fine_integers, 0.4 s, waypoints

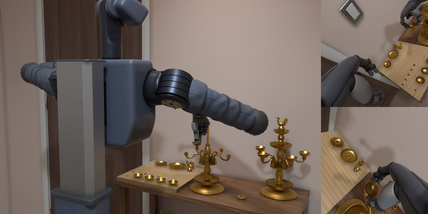R 536 -128 196, -5 -3 -100, 97 24 -6, 36, tips 15 21 124, 24 72 126, 6 72 125, -10 43 56, -22 42 51. L 460 220 343, 0 0 -100, -86 50 0, 47, tips 15 -16 124, 24 -78 126, 7 -77 125, -10 -40 66, -22 -39 59. Base. Camera -876 -654 529, 89 45 -12, 45 -89 0
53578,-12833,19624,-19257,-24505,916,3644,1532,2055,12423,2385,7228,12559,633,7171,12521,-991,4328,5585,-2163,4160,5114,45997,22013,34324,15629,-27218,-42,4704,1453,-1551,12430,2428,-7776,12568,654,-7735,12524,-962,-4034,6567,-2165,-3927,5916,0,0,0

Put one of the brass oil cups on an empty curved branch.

53589,-12829,19011,-19261,-24508,913,2192,1570,2952,12280,2285,6823,12440,631,6786,12392,-1003,4357,5561,-2109,4115,5156,45973,22011,34326,15629,-27218,-42,4698,1458,-1552,12431,2425,-7783,12566,658,-7743,12523,-964,-4022,6510,-2150,-3926,5920,-5,-2,5
